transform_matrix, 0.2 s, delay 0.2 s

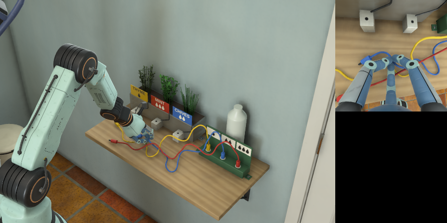R 508 259 45, 56 1 -83, -15 -98 -11, 0, tips 0 -5 147, 10 5 149, -7 4 148. Base. Camera -115 -1028 1290, 38 69 -62, 87 -49 0
matrix: 0.812 -0.149 0.564 0.508 -0.187 -0.982 0.010 0.259 0.553 -0.114 -0.825 0.045; gripper: 0.000; thumb: 0.000 -0.005 0.147; index: 0.010 0.005 0.149; middle: -0.007 0.004 0.148
base: 0.000 0.000 0.000

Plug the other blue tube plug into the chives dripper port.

matrix: 0.817 -0.063 0.573 0.509 -0.108 -0.993 0.045 0.265 0.566 -0.099 -0.819 0.031; thumb: 0.000 0.005 0.141; index: -0.009 -0.005 0.138; middle: 0.008 -0.005 0.139
base: 0.000 0.000 -0.001
